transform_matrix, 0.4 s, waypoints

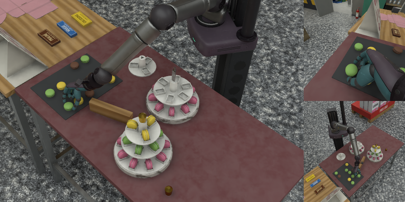R 750 195 27, 41 29 -87, 58 -82 0, 32, tips 15 15 124, 15 79 126, 6 44 74, -10 40 66, -22 39 60. Base. Camera 665 1454 1439, -15 -64 -75, -98 22 1
matrix: 0.709 0.576 0.407 0.750 0.498 -0.818 0.289 0.195 0.499 -0.002 -0.866 0.027; gripper: 0.032; thumb: 0.015 0.015 0.124; index: 0.015 0.079 0.126; middle: 0.006 0.044 0.074; ring: -0.010 0.040 0.066; little: -0.022 0.039 0.060
base: 0.000 0.000 0.000

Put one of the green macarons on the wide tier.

matrix: 0.709 0.575 0.408 0.751 0.497 -0.818 0.289 0.194 0.500 -0.002 -0.866 0.024; gripper: 0.027; thumb: 0.015 0.020 0.124; index: 0.015 0.074 0.126; little: -0.021 0.039 0.059
